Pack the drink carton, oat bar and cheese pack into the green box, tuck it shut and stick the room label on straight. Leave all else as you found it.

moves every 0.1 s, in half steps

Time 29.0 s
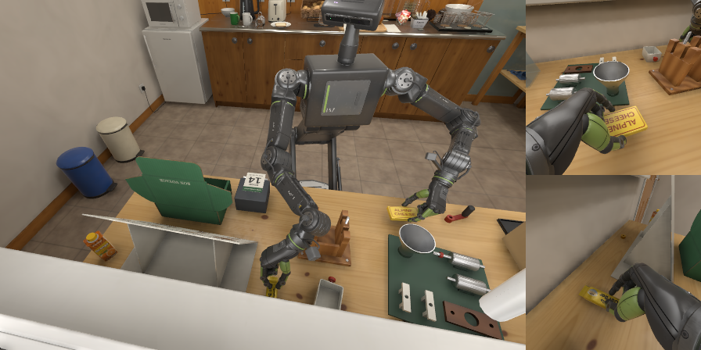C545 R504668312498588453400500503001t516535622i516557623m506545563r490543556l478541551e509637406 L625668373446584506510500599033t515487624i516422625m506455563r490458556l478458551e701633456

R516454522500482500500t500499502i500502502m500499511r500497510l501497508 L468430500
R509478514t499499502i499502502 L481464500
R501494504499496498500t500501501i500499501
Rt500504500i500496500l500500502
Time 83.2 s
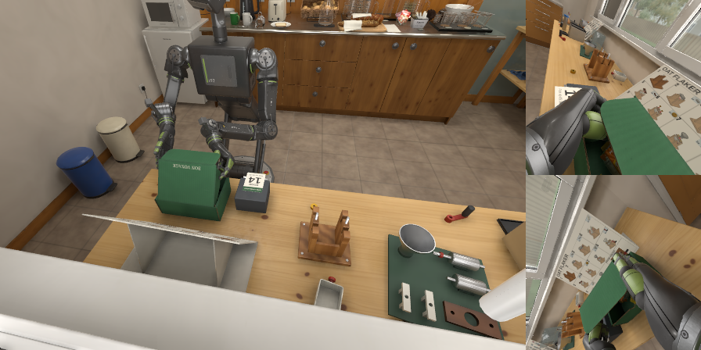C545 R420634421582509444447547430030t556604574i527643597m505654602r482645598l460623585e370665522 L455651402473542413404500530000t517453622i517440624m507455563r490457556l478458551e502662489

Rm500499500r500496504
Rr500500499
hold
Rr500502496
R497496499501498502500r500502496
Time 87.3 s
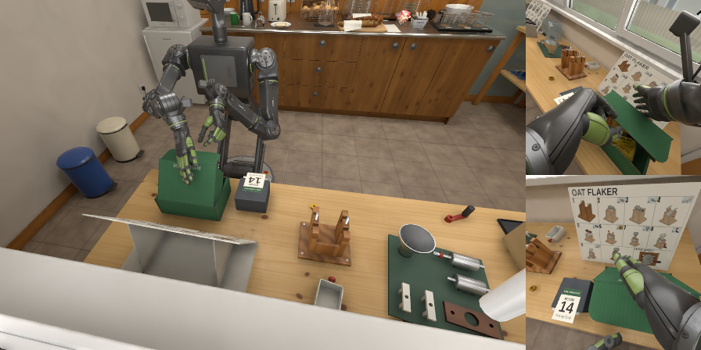C545 R446635408564577507472531409029t556604574i527643597m505653602r482645597l460623586e382623484 L441630426441554440429500570008t515470624i516437626m506456574r490460566l479461560e505659485

R502502506 L477496470505504496500
Rl499499501 L488496483
Rl499500499
Rl499501499
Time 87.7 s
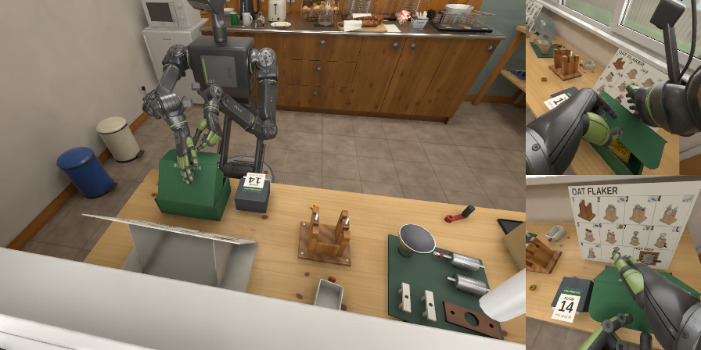C545 R446635408564577507472531409029t556604574i527643597m505653602r482645597l461622586e382624484 L438630422441556442430500571008t515470624i516437626m506456574r490460566l479461560e501656482

Rl499501498
Rl499500499
Rl499497503
Rl500497503
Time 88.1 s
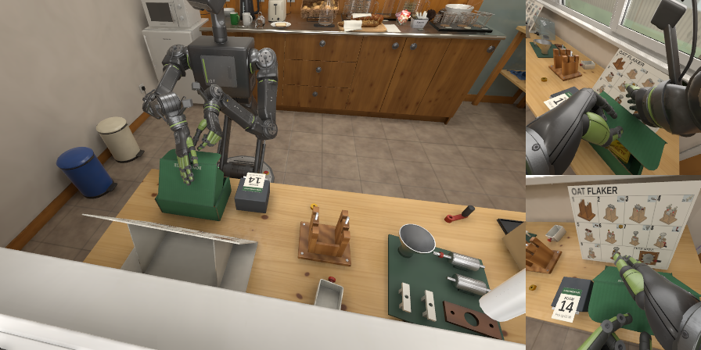C545 R446635408564577507472531409029t556604574i527643597m505653602r482645597l460622587e382624485 L438630422441556442430500571008t515470624i516437626m506456574r490460566l479461560e502656482

Rl499501498 L503500501
Rl499502496
Rl499503495
Rl499502495
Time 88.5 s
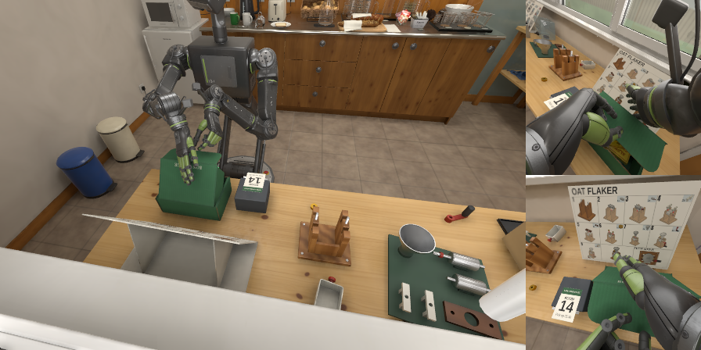C545 R446635408564577507472531409029t556604574i527643597m505653602r482645597l460621587e382624485 L438630422441556442430500571008t515470624i516437626m506456574r490460566l479461560e502657483

Rl499502495
Rl499502495
Rl499503495
Rl500501499
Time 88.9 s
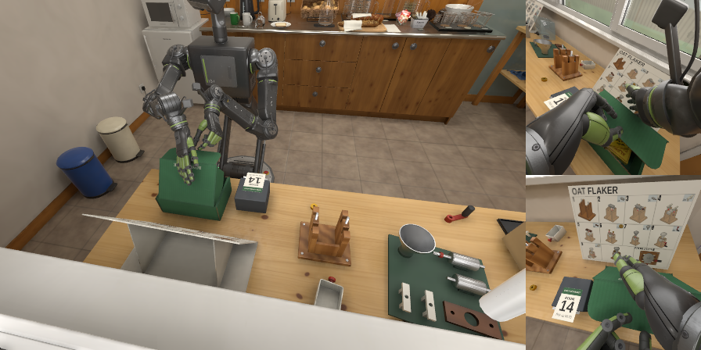C545 R447635408564576507472531409029t556604574i527643597m505653602r482645597l459625580e382624485 L438630422441556442430500571008t515470624i516437626m506456574r490460566l479461560e502657483

L499500503
R499498504l500499502 L499508503
R499500511l500499502 L501518504
R498502518l500499502 L505534507
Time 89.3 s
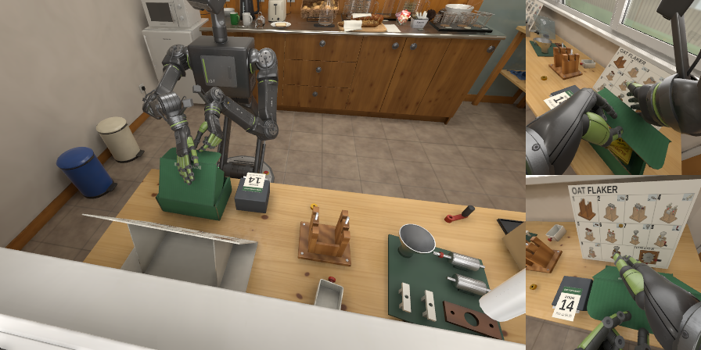C545 R446635409564577507472531409029t556604574i527643597m505653602r482645597l460624582e381625485 L439633422441556442430500571008t515470624i516437626m506456574r490460566l479461560e503658484

R499502522500502500500l500499502 L503546509
R500502523l500498502e486508507 L502550506498502501500e530520526
R498504520 L503550501497502503500i499499500
R500504513l500497504 L500546494494500506500
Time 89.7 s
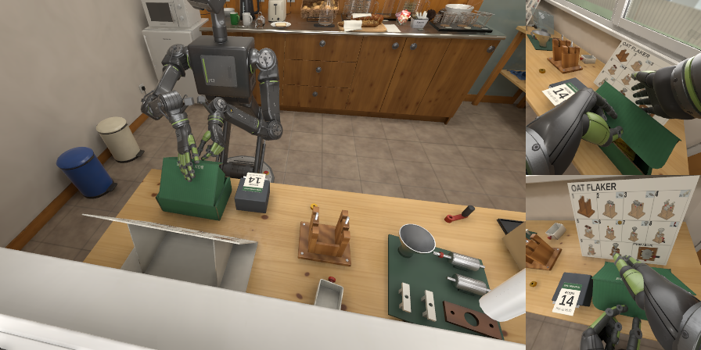C545 R446636413564577506472531409029t556604574i527643597m504653602r482645597l461623583e378627486 L439644422439554441430500572007t515470624i516438625m506456574r490460566l479461560e508663490

R501502508l499497503 L498538488492500507500i499498500
R500500506l499497504 L497530486492500507500
R502502506l499498502 L497526486493500509500i499497500
R501506508 L498522488493500509500
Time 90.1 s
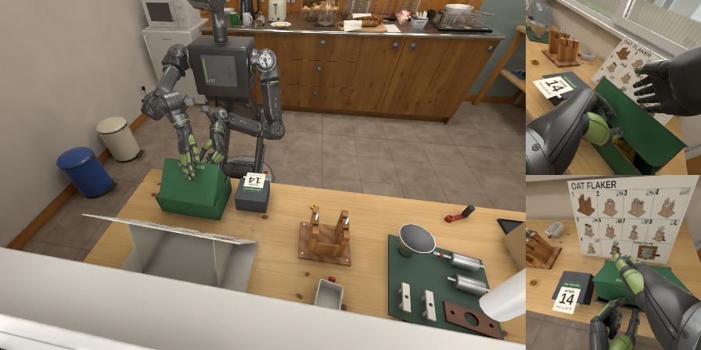C545 R446637414564577506472531409029t556604574i527643597m505653602r482645597l460622586e378628487 L438651419436546438430500572007t515470624i516439625m507456574r490460566l479461560e511666495

R501508510 L499520490494500506500i499496501
R503512514l500499502 L500522494495500504500i499495501e513504506
R502518518500500500500 L500522500
R499522522499496503500l499499501 L502522506i499494501
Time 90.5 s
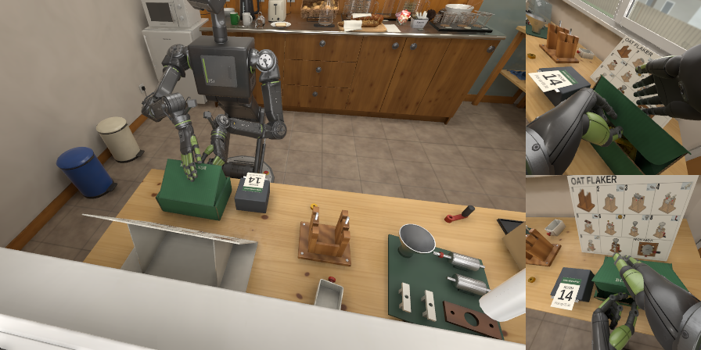C545 R447641417563577506472530409029t556604574i527643597m505653602r482645597l461623585e377630488 L438656418435543437430500572007t515470624i516439624m507456574r490460566l479461560e514667497

R498526526495492504500l498499501 L503518508
R499530528494488506500 L503512509i499494502
R495530527494486508500 L505506513i499494502
R492530526493486511500 L510498522
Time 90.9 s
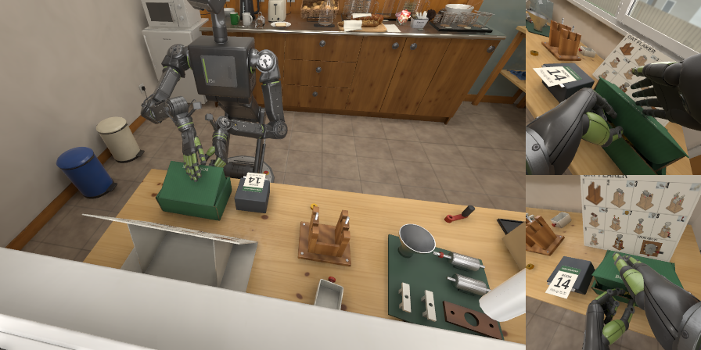C545 R446647422557582508480523405029t556604574i527643597m505653602r482645597l462624584e373634491 L439659421435543437430500572009t515470624i515435626m507456574r490460566l479461560e515669500

R488530527494484513500l496498502 L514488527
R488530527494482513500l495498502 L517484530
R485528524494482513500 L517484532i500498500e521500512
R484528520494484513500l496497503 L519486531i500503499e525500510
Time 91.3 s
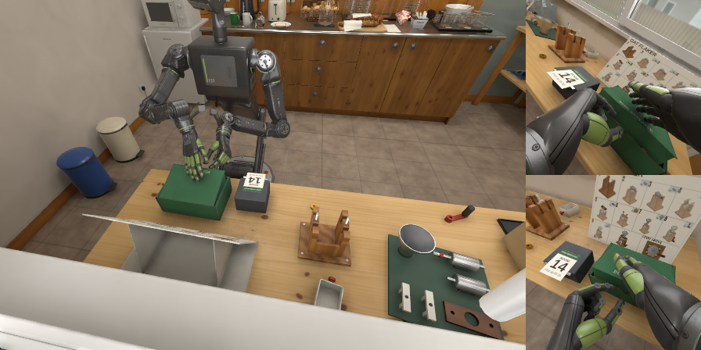C545 R443653427547588510492515402029t556604574i527643597m505653602r483645597l459624584e369637494 L443656427435543437430500572010t515470624i515433626m507456574r490460566l479461560e519670503

R481526519493484511500l498496503 L521490529
R481526519495484510500r499499501l498496503 L522492526i500503499
R482524517495484510500l499498501 L521490524
R484522514494486508500l499499501 L519492523i500501500
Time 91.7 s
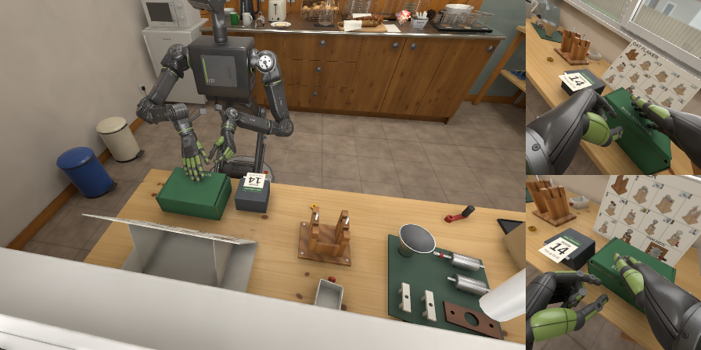C545 R439659430538592510503510401029t556604574i527643597m505653602r483646596l458621587e365638497 L448655433435543437430500572008t515470624i515437625m507456574r490460566l479461560e523670506

R483522512494488508500l500499501 L519492519
R484520510494490508500r498498503 L518494515
R486518507496490506500l501500500 L515494512
R489516506495492504500l501500500 L512496511
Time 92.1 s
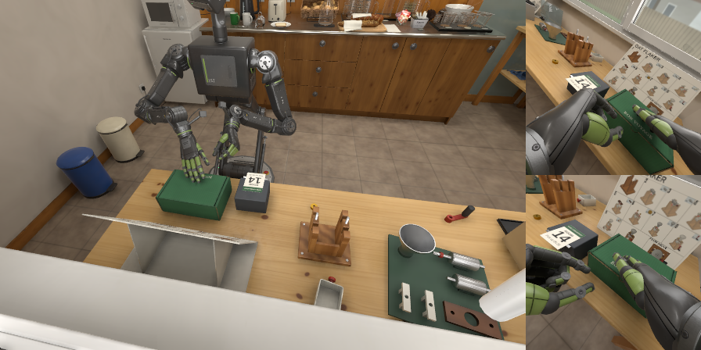C545 R435663432532594508512505401029t556604574i527643597m505653601r484646596l459620587e361640500 L452654435435543437430500572008t515470624i515437626m507456574r490460566l479461560e527670509

R489516506496494506500r497497503l501502498 L512496511
R491512505499494504500m500499502l501502498 L509496507
R493508505501496502500 L506496504e512494498
R496504501r497496504l500501499 Le509496497
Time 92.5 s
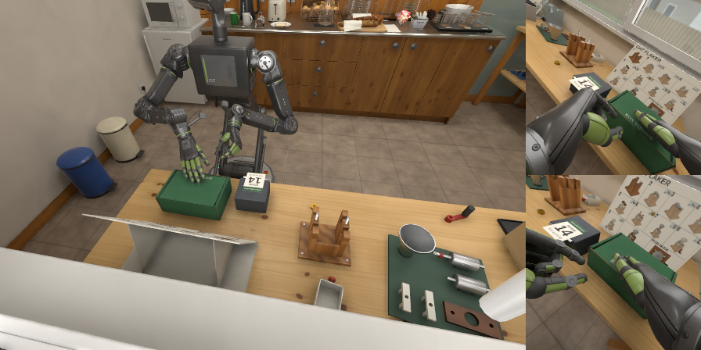C545 R434665432529596507516502401030t556604574i527643597m505654601r483646596l460622585e359640501 L453654437435543437430500572008t515470624i515437626m507456574r490460566l479461560e530669510

Rm499499501
Rr497496505 L499498503
Rr496496505
hold
Rr496495505
R499498503 L503498501497500499500t500506500i500494500
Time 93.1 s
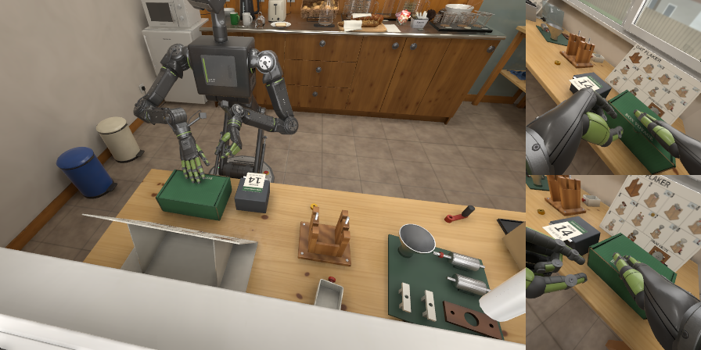C545 R434665432529596506516502401029t556604574i527643597m504653602r483646597l460623585e359640501 L453654437435543437430501572009t515470624i515437626m507456574r490460566l479461560e530669509

R499492503 L506500500496502495500
R496480499 L512500498496502489500
R492470496502498499500 L521500495493502481500
R483466493498492501500r500499501 L530500494490502476500
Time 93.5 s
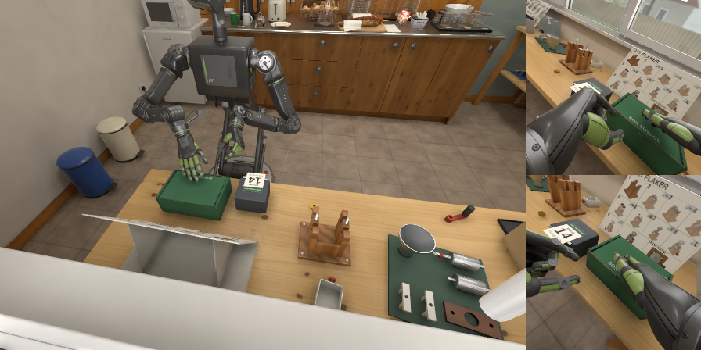C545 R432661432528596508518503402029t556604574i527643597m504653602r479641601l460623585e359638500 L457654435439547436432511572017t515476624i515431626m507456574r490460566l479461560e533668509

R470470487495486504500r502502497 L533502493488504472500
R458480483493478505500r503503497 L535504492490504470500e546474493
R448492478492472507500 L537502491487504469500e545470491
R440500474490470508500 L537502489486504467500
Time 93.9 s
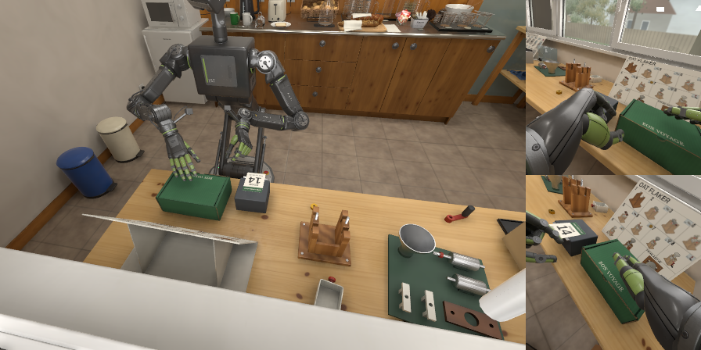C545 R422658427523597507535499406029t556604574i527643597m504653602r482644598l460623585e354634501 L466656433449554433439533572017t515476624i515431626m507456574r490460566l479461560e543662508

R440502474487470506500 L537504489487504469500
R438502475487468506500 L535504492487504469500
R438502475488468508500 L536504494489504468500
R438504475490468508500 L537504491489504468500
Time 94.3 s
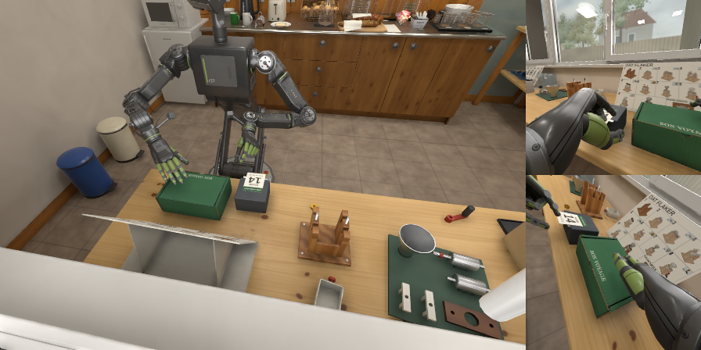C545 R409659421517599503557493418029t556604574i527643597m504653602r482644598l460623585e350631503 L474657431461559429452553570017t515476624i515431626m507456574r490460566l479461560e551657508

R438506475490468508500 L537504491487504469500
R438504475488470508500 L535504492487504469500e537466502
R441502476488470508500 L535504492487504469500
R449502480490472508500 L537504489487504469500
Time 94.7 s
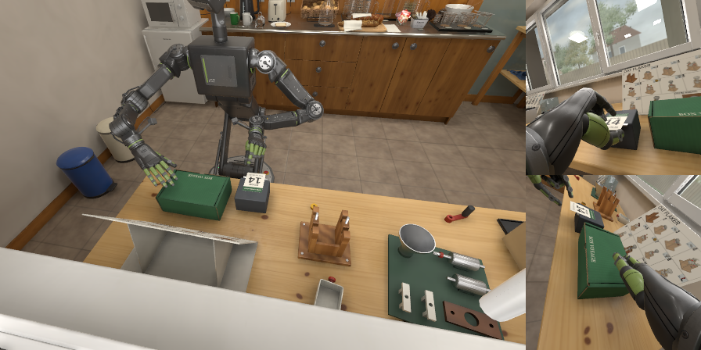C545 R395660415511599498574491434029t556604574i527643597m504653602r482644598l460623585e350629501 L483659428473560424469569565017t515476624i515431626m507456574r490460566l479461560e559649509

R461502484494478506500 L537506491487506469500
R471500489496486506500 L535504492488504470500
R484500495497492503500 L530504494491502474500
R494500500498496501500 L521502495493502479500
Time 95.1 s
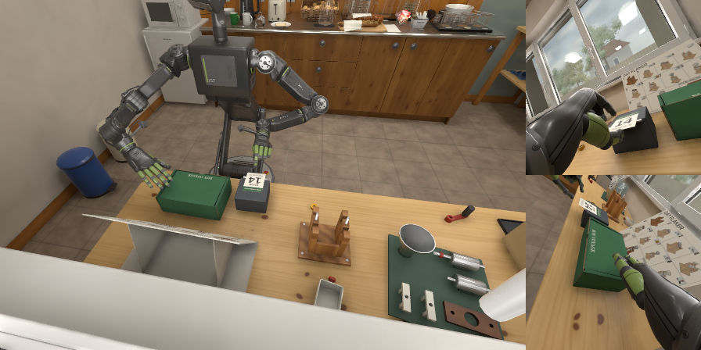C545 R390661413509600496581491442029t556604574i527643597m504653602r482644598l460623585e352627499 L490660426484558420487579560017t515476624i515431626m507456574r490460566l479461560e564644511

R498498501 L516502497494502487500
L508500499495502493500
hold
hold
R499498503
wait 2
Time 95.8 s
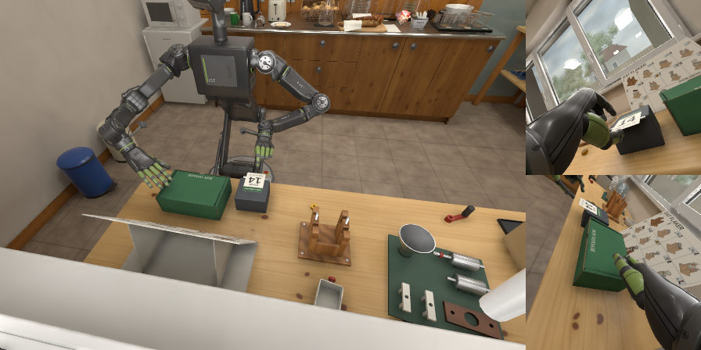C545 R390661413509600496581491442029t556604574i527643597m504653602r482644598l460623585e352627499 L492660425485557419492581558017t515476624i515431626m507456574r490460566l479461560e566642512

hold
R497498503
hold
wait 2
L498500494
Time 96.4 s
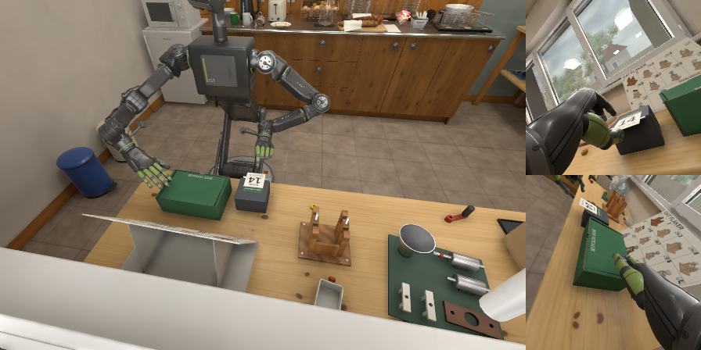C545 R390661413509600496581491442029t556604574i527643597m504653602r482644598l460623585e352627499 L492660425485557419492581558017t515476624i515431626m507456574r490460566l479461560e566642512

L497504484
L493508473502500499500
L491512467e482510479
L492512471
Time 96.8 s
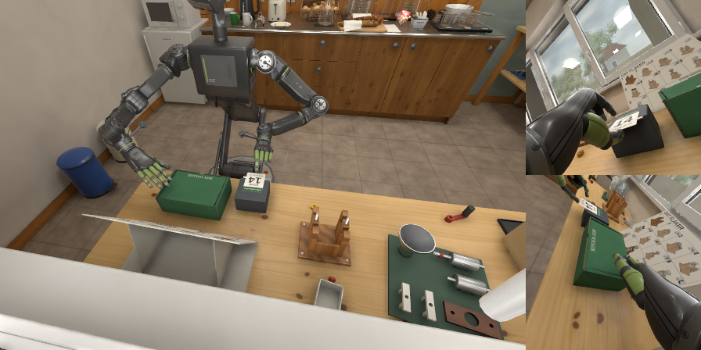C545 R390661413509600496581491442029t556604574i527643597m504653602r482644598l460623585e352627499 L491663420486558420492580559017t515476624i515431626m507456574r490460566l479461560e563644509

L495508479t500495500i500505500
L498504488
L499500496t500495500i500506500
Lt500496500i500506500
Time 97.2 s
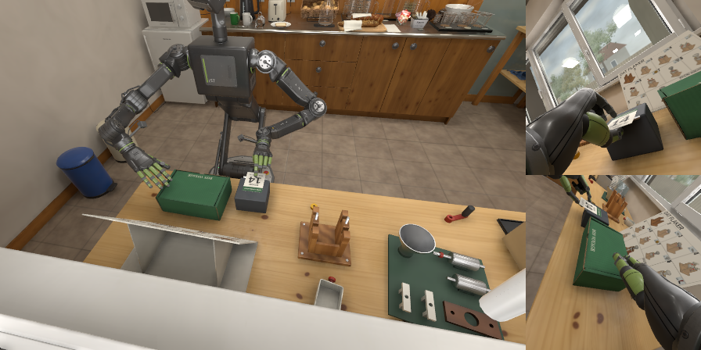C545 R390661413509600496581491442029t556604574i527643597m504653602r482644598l460623585e352627499 L490664416486558420492580559010t515471624i515436626m507456574r490460566l479461560e561645507

Lt500496500i501506500
Lt500496500i501506500
Lt500496500i501506500
L501498502t499496500i500506500
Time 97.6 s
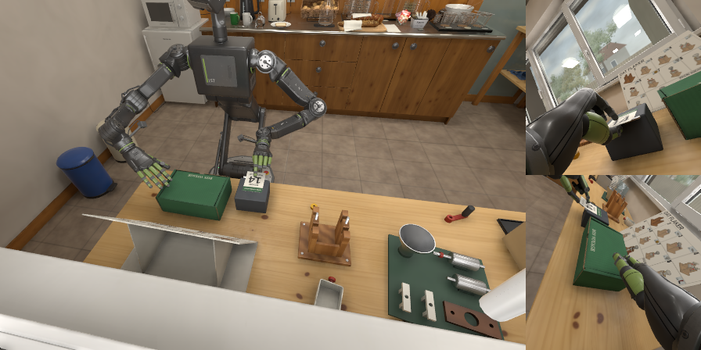C545 R390661413509600496581491442029t556604574i527643597m504653602r482644598l460623585e352627499 L490664416486558420492580559002t515467624i516443626m506456574r490460566l479461560e561645507

Lt499495500i500506500
Lt500495500
Lt500495500
Lt501495498i501506498r500500499l500500499
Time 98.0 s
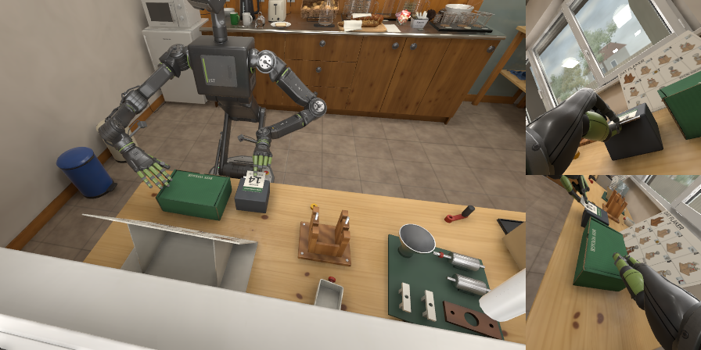C545 R390661413509600496581491442029t556604574i527643597m504653602r482644598l460623585e352627499 L490664416486558420492580559000t515463625i517449626m506456574r490460566l479461560e561645507

Lt501493497i501508497m500500498r500500498l500500498
L498494501t501490497i502509497m500500497r500500497
L499488503t501488497i502509497m500500497r500500497l501500498
L499474503t501487496m500500497r500500497l501499498
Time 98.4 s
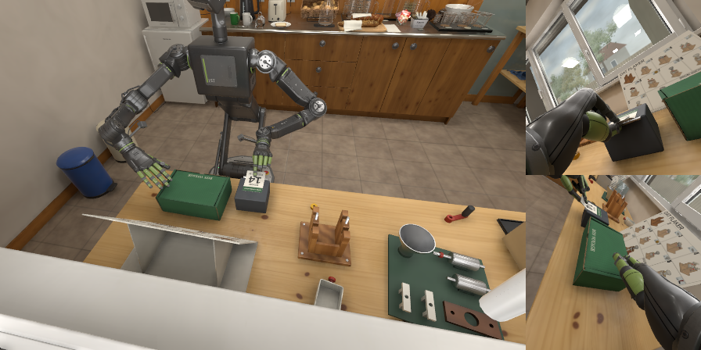C545 R390661413509600496581491442029t556604574i527643597m504653602r482644598l460623585e352627499 L490664416485558420492580559000t515463625i518452625m506456571r490460563l479461558e561645507

L499460503t502485495i501509496m500500497l501499498
L499446503i501511495m500500497r500499498l500499498
L501434502t502486495i501513494m500500497r500499498l500500498
L501428502t503485495i502515494l500500498e509472482
